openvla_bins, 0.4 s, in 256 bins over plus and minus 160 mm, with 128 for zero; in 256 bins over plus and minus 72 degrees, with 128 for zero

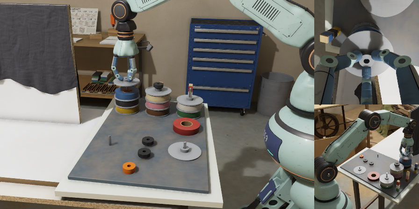R -118 -107 1094, -1 91 40, -37 37 -85, 21, tips 0 -18 146, 16 9 147, -18 10 146. Base. Camera 554, 2 -91 -41

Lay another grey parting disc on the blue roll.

129 130 129 128 128 128 11 128 128 128 128 128 128 128 128 128 128 128 128
